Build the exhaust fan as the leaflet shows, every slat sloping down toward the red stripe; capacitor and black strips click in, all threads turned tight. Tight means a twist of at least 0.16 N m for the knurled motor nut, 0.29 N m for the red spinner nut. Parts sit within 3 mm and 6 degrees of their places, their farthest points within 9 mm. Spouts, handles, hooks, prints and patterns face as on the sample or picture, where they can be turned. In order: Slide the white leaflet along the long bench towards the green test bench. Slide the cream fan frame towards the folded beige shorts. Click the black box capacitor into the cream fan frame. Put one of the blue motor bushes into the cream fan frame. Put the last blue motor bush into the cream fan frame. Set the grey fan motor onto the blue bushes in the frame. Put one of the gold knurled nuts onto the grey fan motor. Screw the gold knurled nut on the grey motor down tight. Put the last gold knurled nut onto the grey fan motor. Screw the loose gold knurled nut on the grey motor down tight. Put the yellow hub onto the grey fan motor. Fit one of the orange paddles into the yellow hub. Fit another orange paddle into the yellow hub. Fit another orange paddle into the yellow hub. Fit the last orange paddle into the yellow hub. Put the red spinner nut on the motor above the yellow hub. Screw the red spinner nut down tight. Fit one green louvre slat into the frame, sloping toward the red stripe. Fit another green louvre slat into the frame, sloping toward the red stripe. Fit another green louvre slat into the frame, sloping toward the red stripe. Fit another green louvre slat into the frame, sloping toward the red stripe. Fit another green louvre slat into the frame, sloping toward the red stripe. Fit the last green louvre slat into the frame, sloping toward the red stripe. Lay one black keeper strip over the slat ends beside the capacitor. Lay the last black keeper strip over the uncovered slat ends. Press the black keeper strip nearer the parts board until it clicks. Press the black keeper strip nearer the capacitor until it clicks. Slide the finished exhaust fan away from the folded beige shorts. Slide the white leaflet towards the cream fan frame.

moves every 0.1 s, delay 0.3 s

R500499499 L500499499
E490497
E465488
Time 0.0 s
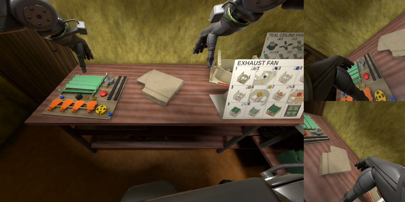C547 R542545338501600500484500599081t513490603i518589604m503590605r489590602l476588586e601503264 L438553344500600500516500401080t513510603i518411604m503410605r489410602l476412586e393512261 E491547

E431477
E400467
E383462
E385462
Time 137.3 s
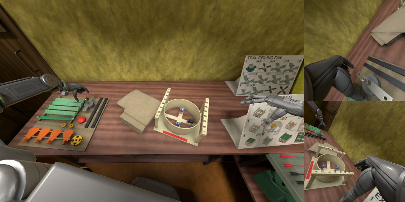C549 R596586307476595517454473585081t513490603i518589604m503590605r489590602l476588586e626561207 L387628369500600500459500409048t513502604i513420606m505463562r492466555l482467550e379557280 E514549

L501500499
L502500499
hold
L502499499
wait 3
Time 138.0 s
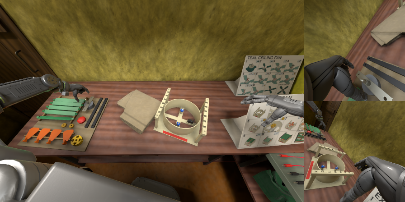C549 R596586307476595517454473585081t513490603i518589604m503590605r489590602l476588586e626561207 L387628369500600500459500409048t513502604i513420606m505463562r492466555l482467550e379557280 E514549

hold
Lt500501500i501498500m500500503
Lt500503500i503496500m499497517
Lt500506499i505493499m499484533
Lt500507499i506494499m500458537
Li504496499m501457524
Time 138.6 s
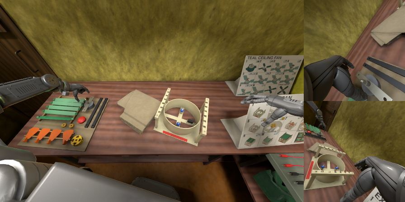C549 R596586307476595517454473585081t513490603i518589604m503590605r489590602l476588586e626561207 L387628369500600500459500409048t512502604i513419606m505463563r492466555l482467550e379557280 E514549

Lm501465508
Lm501482500
hold
Lt500498501i500502501m500502500
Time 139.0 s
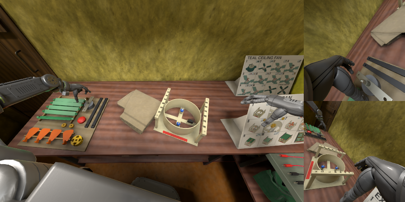C549 R596586307476595517454473585081t513490603i518589604m503590605r489590602l476588586e626561207 L387628369500600500459500409078t512510603i519411604m504428605r492466555l482467550e379557280 E514549

L500501498t500493501i500508501m500510500
L500503498t500489501i500512500m500512500
L500504499t500489501i500510500m500512500
L500505499i500510499m500512500
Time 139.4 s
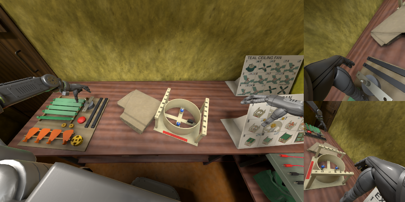C549 R596586307476595517454473585081t513490603i518589604m503590605r489590602l476588586e626561207 L387628369500600500459500409080t512510603i520412605m505411605r492466555l482467550e379557280 E514549

L500505499t500495499i500512500m500512500
L500505499t500496498i500512500m500512500
L500505499t500492499i500505500m500505500
L500505499t500490500i500505500m500504500
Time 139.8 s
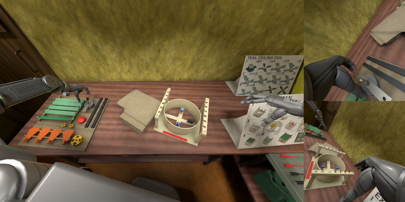C549 R596586307476595517454473585081t513490603i518589604m503590605r489590602l476588586e626561208 L387629369500600500459500409058t512497606i520426605m505427605r492466555l482467550e380557281 E514549

L500505499t500497500i500501500m500501500
L500505499t500496500i500504500m500505499
L500505499t500499500i500501500m500501500
L500505499t500495500
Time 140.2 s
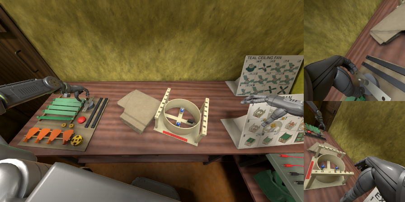C549 R596586307476595517454473585081t513490603i518589604m503590605r489590602l476588586e626561207 L387631369500600500459500409039t512489604i520437605m505437605r492466555l482467550e380557281 E514549

L500505499t500498500i500501500m500499500
L500505499t501491499i500504499m500504499r500500499l500500499
L500505499t500499500i501500500m500501500r500500501l501500500
L500505499t500499500i500498500m500499500r500500501
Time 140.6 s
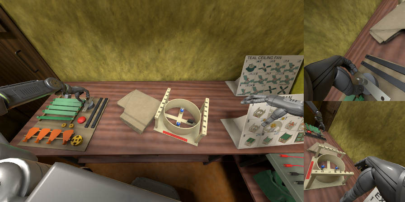C549 R596586307476595517454473585081t513490603i518589604m503590605r489590602l476588586e626561207 L387633369500600500459500409034t512487605i520440605m505440605r492466555l482467550e380558282 E514549

L500505499l500500501
L500505499
L500505499
L500505499
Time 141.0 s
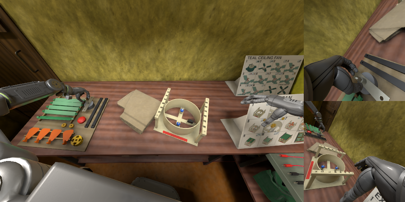C549 R596586307476595517454473585081t513490603i518589604m503590605r489590602l476588586e626561207 L387635369500600500459500409028t513482604i520440605m505441605r492466556l483467550e381558283 E514549

L500506499
L500508499
L500510499
L500512498t500498500i500502500m500501500
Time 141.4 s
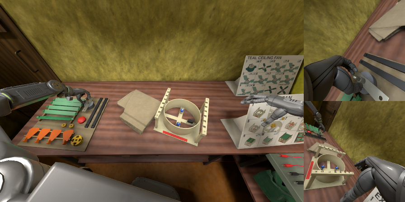C549 R596586307476595517454473585081t513490603i518589604m503590605r489590602l476588586e626561207 L387637369500600500459500409030t513482604i520439605m505440605r492466556l482467550e381559283 E514549

L500509499t500495500i500504500m500504500
Li500504500
Lt500495500i500504500m500504500
Lt500496500i500504500m500504500
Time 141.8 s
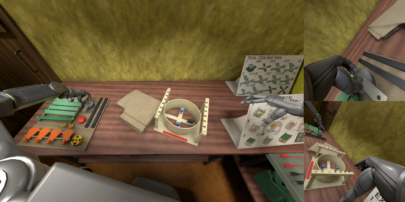C549 R596586307476595517454473585081t513490603i518589604m503590605r489590602l476588586e626561207 L387640369500600500459500409029t513482604i520440605m505440605r492466556l482467550e382560285 E514549

Lt500496500i500504500m500504500
Lt500496500i500505500m500504500
Lt500496500i500505500m500504500
Lt500501500i500505500m500504500
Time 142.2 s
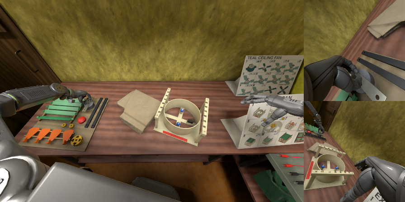C549 R596586307476595517454473585081t513490603i518589604m503590605r489590602l476588586e626561207 L387642369500600500459500409018t513476604i520445605m505445605r492466556l482467550e382561285 E514549

Li500502500m500505500
Lt500495498i500502499m500501499r500500499l500500499
Lt501486496i499504498m500502498r500500498l500500498
Lt501484495i499505498m500503498r500500497l501500498
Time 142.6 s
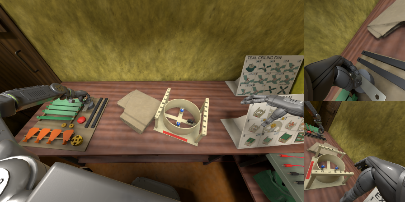C549 R596586307476595517454473585081t513490603i518589604m503590605r489590602l476588586e626561208 L387642369500600500459500409012t513473605i520449606m505449605r492466556l482467550e382561285 E514549

Lt501486496m500505498l501499498
Li499506498r500500498l501499498
Lr500500498l501500498
Lt501487496r500500498l500500498
Lr500500498l500500498
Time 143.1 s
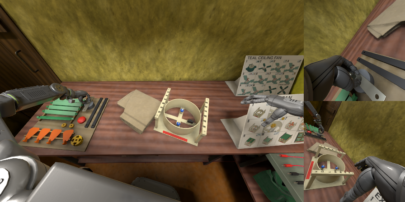C549 R596586307476595517454473585081t513490603i518589604m503590605r489590602l476588586e626561208 L387642369500600500459500409009t513472604i520450605m506450605r492466553l482467548e382561285 E514549

Lt501486495m499506497r500500498l500500498
L501498499i499507498r500500498
L501493499m499507497r500499498l500499498
L502486499t502485495
L508481498i498508497r500499499
L516479496t502484494m500508496r500499499l500499499
L530477494500501500500t502483494i498510496m500509496
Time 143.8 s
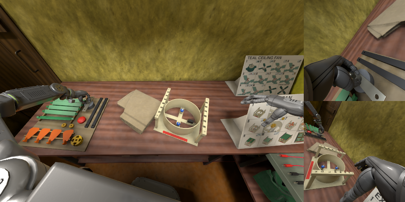C549 R596586307476596517454473585081t513490603i518589604m503590605r489590602l476588586e626561207 L387642369500600500459500409008t513471604i520450605m505450605r492466549l482467544e382561285 E514549

L542477492500502500500
R501500498 L556476490500503500500
L566475488500503500500t501483494r499499499
L573473487500503500500
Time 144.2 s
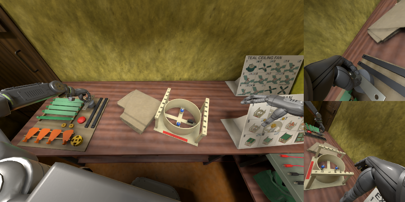C549 R596586307476596517454473585081t513490603i518589604m503590605r489590602l476588586e626561207 L392636368500600500458500409008t513471604i520451605m505450605r492465548l482465543e381558282 E514549

L575473486500503499500
L575474486500503499500e504493511
L575474486500503499500e509492516
L575473486500504500500e512490521
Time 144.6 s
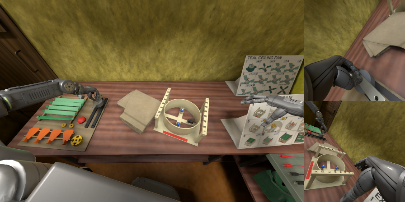C549 R596586307476596517454473585081t513490603i518589604m503590605r489590602l476588586e626561207 L411629365499600499455499411007t514470604i521452605m505450605r491464547l482465543e379557279 E514549

L575473486500504500500e516488527
L575473485e520487531
L575473485500503499500e524486534
L574474485500503499500e528485536
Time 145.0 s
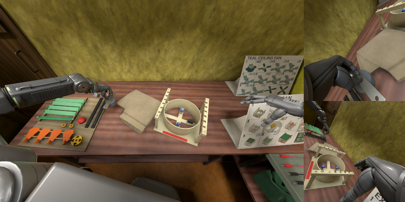C549 R596587307476596517454473585081t513490603i518589604m503590605r489590602l476588586e626561207 L435622361499600499452499412007t514470604i521452605m505450605r491464547l482465543e381555284 E514549

L574474486500504499500e535483539
L574474486500504499500
L574474486500504500500
L575474485
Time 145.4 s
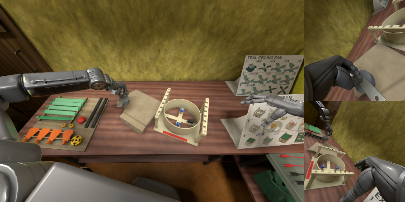C549 R596586307476596517454473585081t513490603i518589604m503590605r489590602l476588586e626561207 L456614357499600499449499414007t514470604i521452605m505450605r491464547l482465543e388550294 E514549

L575474485500503500500t499484494m500510495e555481536
L574474485500503499500e558481532
L574473485501504499500e561482528
L574474485501504499500e562482523
